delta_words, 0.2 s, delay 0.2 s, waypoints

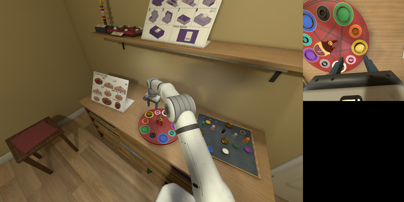R 8 613 638, 0 100 1, -84 -1 55, 62. Base. Camera 743, 0 65 76, 100 0 0

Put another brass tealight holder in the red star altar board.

R right 40 up 42 near 21 tipaway 0 B500500500
